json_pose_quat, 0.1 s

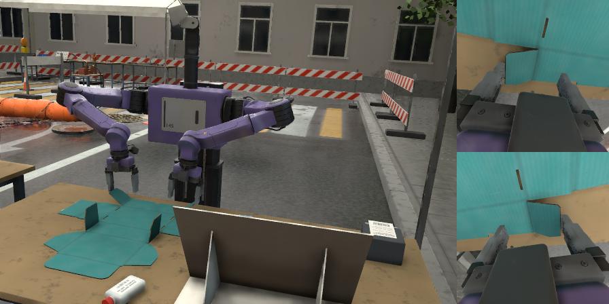R 403 -135 840, 0 9 -100, -1 -100 -9, 94. L 406 114 841, 0 -10 -100, -1 -100 10, 94. Base. Camera 1731 596 1388, -94 -23 -25, -25 97 6
{"right": {"position": [0.403, -0.135, 0.840], "rotation": [0.046, -0.999, 0.005, 0.000], "gripper": 0.094}, "left": {"position": [0.406, 0.114, 0.841], "rotation": [0.049, 0.999, -0.006, 0.002], "gripper": 0.094}, "base": [0.000, 0.000, 0.000]}

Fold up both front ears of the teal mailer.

{"right": {"position": [0.403, -0.126, 0.851], "rotation": [0.131, -0.991, 0.005, -0.001]}, "left": {"position": [0.406, 0.105, 0.851], "rotation": [0.133, 0.991, -0.006, 0.001]}}
